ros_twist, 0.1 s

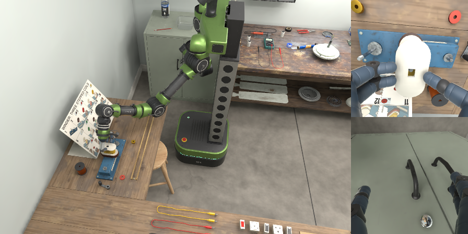R 216 -530 599, 17 -37 -91, 98 12 13, 126, tips 0 -75 146, 12 74 147, -12 74 147. L 523 722 912, 0 3 -100, -1 100 3, 38, tips 0 29 129, 12 -26 130, -12 -26 131. Base. Camera -21 1511 2175, 12 -64 -76, -99 -17 -1

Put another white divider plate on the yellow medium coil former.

right_twist: {linear: {x: 0.000, y: 0.000, z: 0.000}, angular: {x: 0.00, y: 0.00, z: 0.00}}
right_gripper: {position: 0.126}
right_thumb: {thumb_x: 0.000, thumb_y: 0.000, thumb_z: 0.000}
right_index: {index_x: 0.000, index_y: 0.000, index_z: 0.000}
right_middle: {middle_x: 0.000, middle_y: 0.000, middle_z: 0.000}
left_twist: {linear: {x: 0.002, y: 0.004, z: -0.027}, angular: {x: 0.00, y: 0.00, z: 0.00}}
left_gripper: {position: 0.023}
left_thumb: {thumb_x: 0.000, thumb_y: 0.000, thumb_z: 0.000}
left_index: {index_x: 0.000, index_y: 0.000, index_z: 0.000}
left_middle: {middle_x: 0.000, middle_y: 0.000, middle_z: 0.000}
cmd_vel: {linear: {x: 0.000, y: 0.000}, angular: {z: 0.00}}
